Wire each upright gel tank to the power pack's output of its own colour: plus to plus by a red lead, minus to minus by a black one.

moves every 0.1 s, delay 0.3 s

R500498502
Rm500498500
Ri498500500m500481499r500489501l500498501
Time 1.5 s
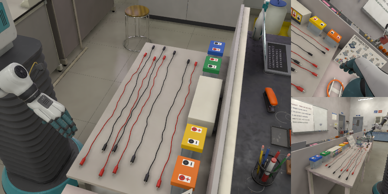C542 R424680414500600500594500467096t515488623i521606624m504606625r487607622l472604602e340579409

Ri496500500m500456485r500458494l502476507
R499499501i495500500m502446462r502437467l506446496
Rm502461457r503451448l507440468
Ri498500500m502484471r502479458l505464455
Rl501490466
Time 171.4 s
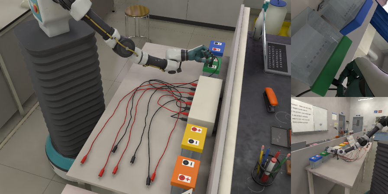C542 R588713559572491431569490572000t515539606i519554609m507545563r490543556l478542551e471684547

R497514499
R496515499
R496516499
R496517499
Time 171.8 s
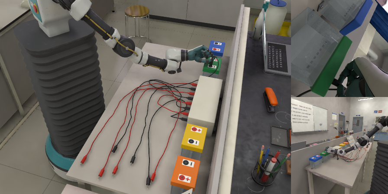C542 R588713559572492431569489572000t514539606i519554609m507545563r490543556l478542551e472684547

hold
R497514500
hold
hold
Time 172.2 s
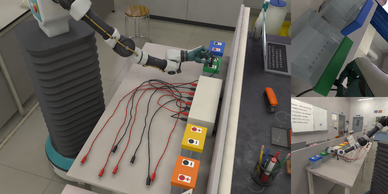C542 R588714559572492431568489572000t515539606i519554609m507545563r490543556l478542551e472684547

R498509499
R498503499
R498498499
R499494499
hold
R498494500
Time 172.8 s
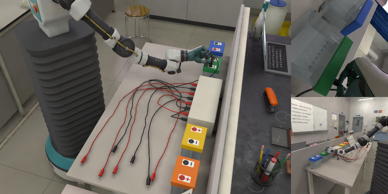C542 R588714559572492431568490572000t515539606i519554609m507545563r490543556l478542551e471684547

R498495500
hold
hold
R499497500t502510494i503488492r500500501
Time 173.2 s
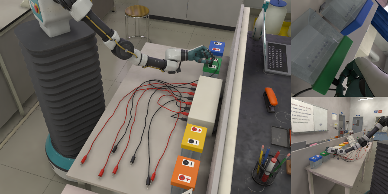C542 R588714559572493431569491572000t517539606i519554609m507545563r490543556l478542551e469686545

R498498500t501502498i501497496m500499504r500499504l500500502
R497498502t501494502i499508499m500499509r500497508l501498504
R494498504t501491501i499512499m500499506r500498505l501498507
R489497507t500490502i499511501
R484497509500500502500t499495500i499505501m500500502r500500502l500499504
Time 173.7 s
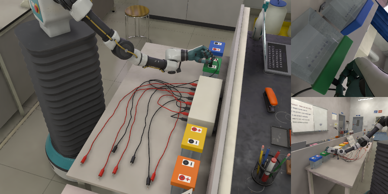C542 R588714559572492431569491572000t517538606i519553608m507544564r490543557l478542552e469686545

R477494510499499504500m499500504
R471492507498499508500t500501499r500500502
R465488500497498511500m500500502r500500502
R464485494496497514500
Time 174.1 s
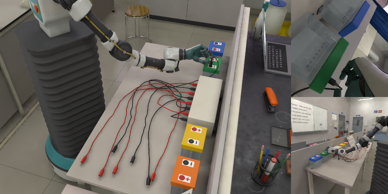C542 R585713561572493431569492572011t518528607i518565608m507543571r490540563l479540559e466688545

R467483490495496515500
R472480489495495515500
R477478489495494515500
R481477490495492515500
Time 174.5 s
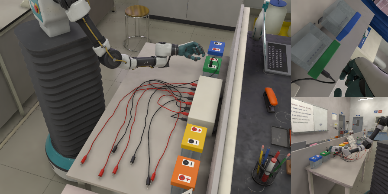C542 R573710561574501433567504574010t517529606i517565608m506543574r490540566l479539560e452696538

R485478493494491516500
R490481497493491517500
R494484500492491517500
R496485502492491517500
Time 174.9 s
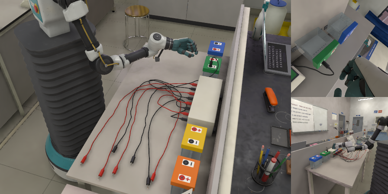C542 R563703557579513439557522579010t517529606i517565608m506543574r490540566l479539560e444698530

R496486502491491516500
R496486501491491516500
R496487501491491515500
R496487500492492513500
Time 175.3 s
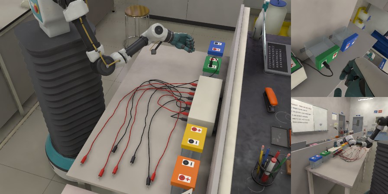C542 R561697556582525448540541582010t517529606i517565608m506543574r490540566l479539560e448695524

R497490500494494510500
R498492500495496507500
R499495500497498504500
R499496500499499502500
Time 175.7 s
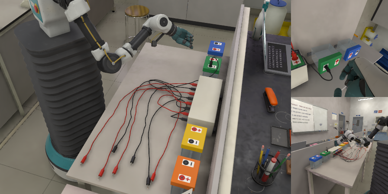C542 R559693557582535454520557580010t517529606i517565608m506543574r490540566l479539560e456690522

hold
hold
hold
hold
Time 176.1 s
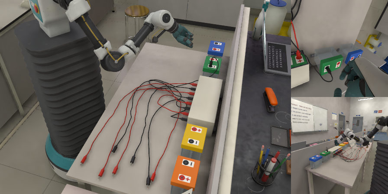C542 R559691556581538456513562577010t517529606i517565608m506543574r490540566l479539560e459688522

hold
R500499502
hold
hold
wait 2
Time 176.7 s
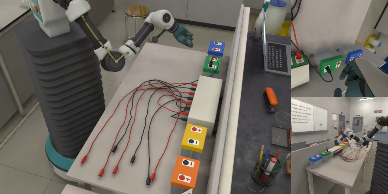C542 R559691556581539456513562578010t517529606i517565608m506543574r490540566l479539560e460688522

B496498496
B489494490
B481490483
B473486476
B466482469
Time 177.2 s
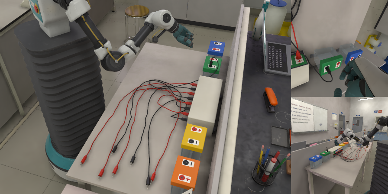C542 R559691556581539456513562577010t517529606i517565608m506543574r490540566l479539560e459688522

B461479464
B458478462
B455477460
B454477459
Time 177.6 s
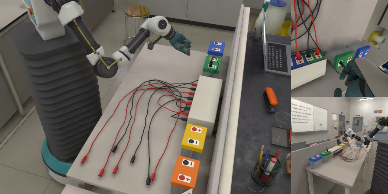C542 R552691535578539450518562576010t517529606i517565608m506543574r490540566l479539560e450688506

B456478460
B459479462
B462481466
B468484471
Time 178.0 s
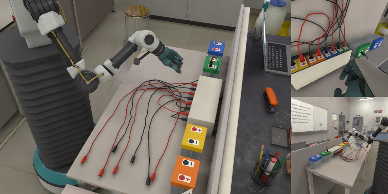C542 R536691498572539442526562574010t517529606i517565608m506543574r490540566l479539560e432688483

B475487477
B483491484
B491495492
hold
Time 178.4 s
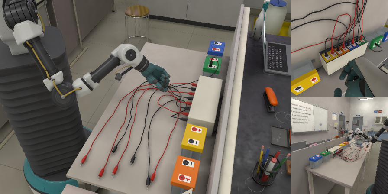C542 R518691468566539435534562571010t517529606i517565608m506543574r490540566l479539560e414689464

hold
hold
hold
hold
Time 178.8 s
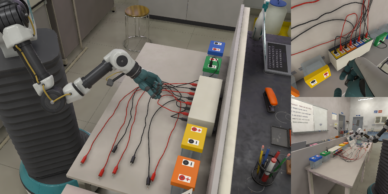C542 R512691460564539433536562570010t517529606i517565608m506543574r490540566l479539560e408689459

hold
hold
hold
hold
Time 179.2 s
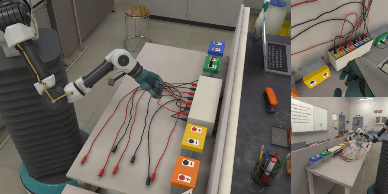C542 R513691460564539433536562570010t517529606i517565608m506543574r490540566l479539560e408688458

R499500500500498501500
R497503499501496503500
R495507496501494506500
R493511495502491509500
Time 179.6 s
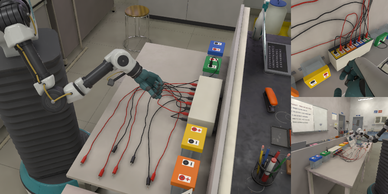C542 R513691460564539433536562570010t517529606i517565608m506543574r490540566l479539560e408688458

R491515494502488512500
R488517493502486514500
R484517493502486515500
R481518493503486516500
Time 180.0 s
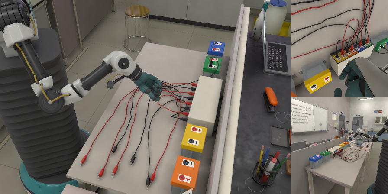C542 R512695459566544439525563573010t517529606i517565608m506543574r490540566l479539560e407685451

R478517493503487516500
R476517492502487516500
R473517493502487516500
R472517493502487516500
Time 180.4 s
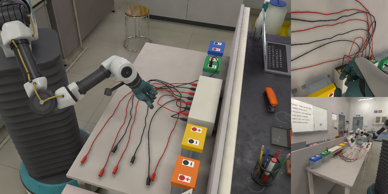C542 R506703456566559453498564577010t517529606i517565608m506543574r490540566l479539560e405675438

R469517492502487517500
R467517491502487517500
R465517491502487516500
R464517490502487516500
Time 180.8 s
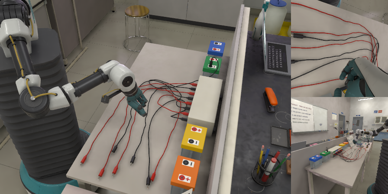C542 R496711453559573466471559576010t517529606i517565608m506543574r490540566l479539560e403664428

R462518490502487516500
R461518489502487516500
R459518488502486516500
R459518487502486516500
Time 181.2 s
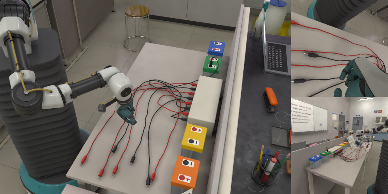C542 R482719450546586477446548569010t517529606i517565608m506543574r490540566l479539560e401655422

R457519486503486516500
R455519485503486515500
R453519484504486515500
R453519484504486514500
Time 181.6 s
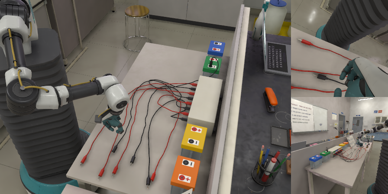C542 R466727445530594486425532558010t517529606i517565608m506543574r490540566l479539560e399650419

R457521486504488513500
R463522487503490511500
R472523491502492509500
R482521494501495505500
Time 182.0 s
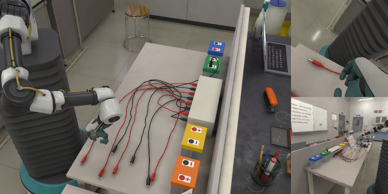C542 R447735439513599496411513543010t517529606i517565608m506543574r490540566l479539560e396649418

R491517498500497503500
R497511500
R500505502
hold
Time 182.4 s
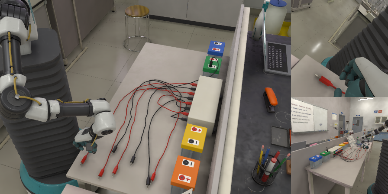C542 R435745434501600500406501533010t517529606i517565608m506543574r490540566l479539560e390659421

hold
hold
R500504499t500504500i501495500
R500510499500500499500
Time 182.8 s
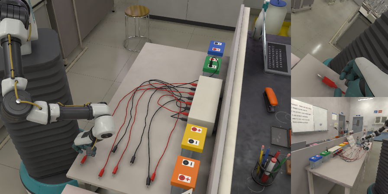C542 R434748434500600500405500532010t517529606i517565608m506543574r490540566l479539560e389665424

R500512500t500504500i501495500
R500509500i500495500
R500505500t500502500i500495500
R500503501t500502500i500494500
Rt500499500i501495500
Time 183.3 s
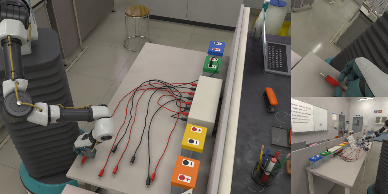C542 R434752434500600500405500532004t517533606i518561608m506543574r490540566l479539560e388668426

Rt500499499i500499499
Rt500502498i500498498m500500498r500500498l500500498
Rt501505498i501497498m500500497r500500497l501500497
Rm500500497
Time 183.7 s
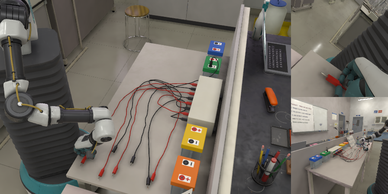C542 R434753434500600500405500532000t517534607i519555608m506543574r490540566l479539560e388670428

Rt501504499i501496499m500500497r500500497l501501497
Rm500500497r500500497
Rt500504498i500496499m500500497l500500498
Ri500496499m500500497r500500497l500500498
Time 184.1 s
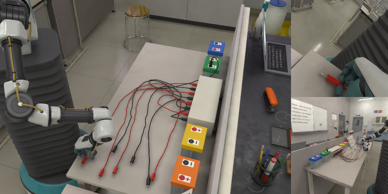C542 R434753433500600500405500532000t518536605i519554606m507543571r490540563l479539557e388671428

Rm500500497l500500498
Rt501505498m500500497r500501497l500501498
hold
Rm500501498l500501499
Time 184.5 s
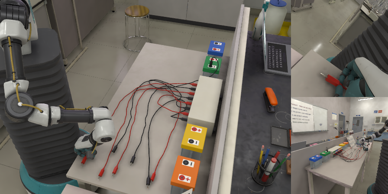C542 R434753433500600500405500532000t517536605i519554606m507543568r491540560l479540554e388671428

R500498501i501496499m500501498r499501499l500501499
R500496501
R501491502
R502484505499501500500i500495498m500501499r500501499
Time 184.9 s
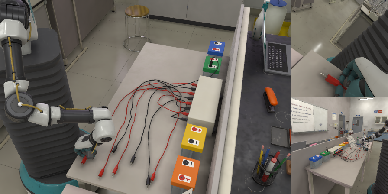C542 R434753433500600500405500532000t518536605i519554606m507544564r491541557l479541552e388671428

R506477509500502499500
R512472512501505498500
R519470515501508496500
R526471518502512495500
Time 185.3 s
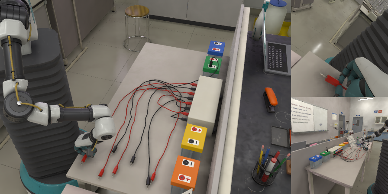C542 R435750434501600500405501533000t518536606i519553607m507545563r490542556l478541551e388668426

R531474519503515494500
R535475519503518493500
R536475519503519493500
R535475519503519493500
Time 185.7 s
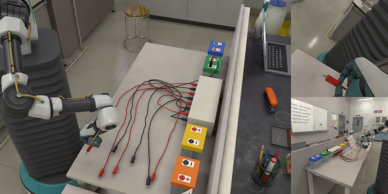C542 R443739440506600501410505544000t518536606i519553607m507545562r490542556l478541551e393657421

R535474518503519494500
R534474517503519494500
R533474517503519495500
R531474516503519495500
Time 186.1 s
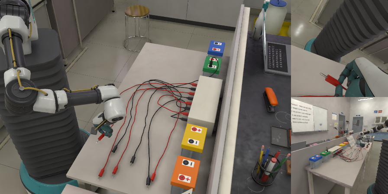C542 R457730448516599502425511565000t518536606i519553607m507545562r490542556l478541551e398650419

R531474515504520495500
R530474514504520496500
R530474513504519496500
R530474512504519497500
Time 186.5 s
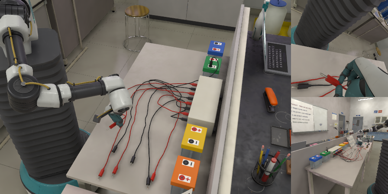C542 R471720454523597501446512583000t518536606i519553607m507545562r490542556l478541551e402646419

R529476511504519497500
R528477510504520497500
R527478510503520497500
R528478509503520496500
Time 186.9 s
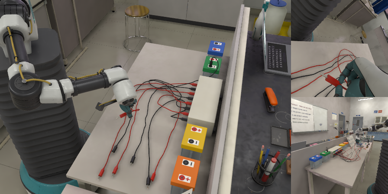C542 R483710459527596499470509595000t518536606i519553607m507545562r490542556l478541551e404644419

R528479508504519496500
R528480507504519496500
R527481507504520496500
R526482507504520496500
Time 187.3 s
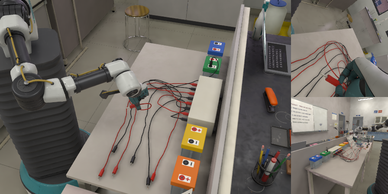C542 R494702462530595496497505600000t518536606i519553607m507545562r490542556l478541551e406646421

R526483506503519496500
R525484506503519496500
R525485506503519495500
R524485506503520494500
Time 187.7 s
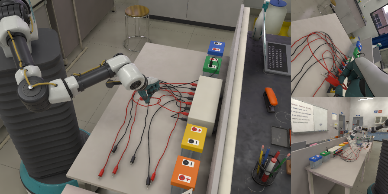C542 R505695464533594493524498597000t518536606i519553607m507545562r490542556l478541551e408651424

R523485507503520494500
R521485507503519494500
R520485507503519494500
R518485507503519494500
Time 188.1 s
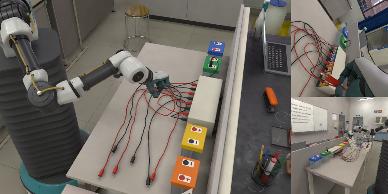C542 R515689466536592488549492587000t518536606i519553607m507545562r490542556l478541551e412660430

R516484507503519493500
R514483507503519493500
R512484507502518493500
R509485507502516494500
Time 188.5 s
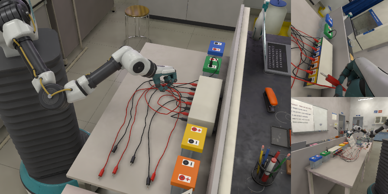C542 R523684468539590483568484571000t518536606i519553607m507545562r490542556l478541551e416670440

R507488506502512495500
R504491504501509496500
R502494502500505498500
R500496501500502499500
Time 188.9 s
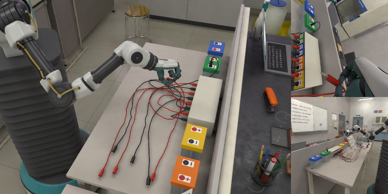C542 R528678470542588477581475553000t518536606i519553607m507545562r490542556l478541551e420677452

hold
hold
hold
hold
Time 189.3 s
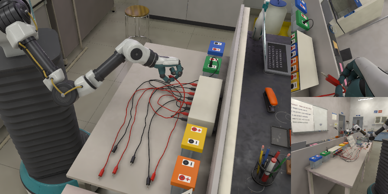C542 R530677471543587475584472547000t518536606i519553607m507545562r490542556l478541551e421679457

hold
B502501502
B508504506
B516510513
B524515520
B532520527
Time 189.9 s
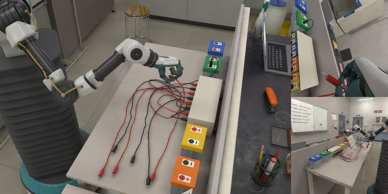C542 R530677472543587475583472548000t518536606i519553607m507545562r490542556l478541551e421679457

B539524533
B543528537
B546530539
B547530540
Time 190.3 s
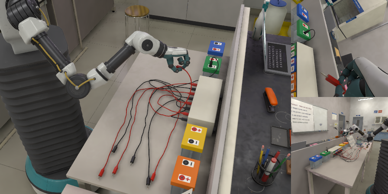C542 R541676492545587478580472553000t518536606i519553607m507545562r490542556l478541551e432679469

B547530540
B545529539
B542527536
B538524532
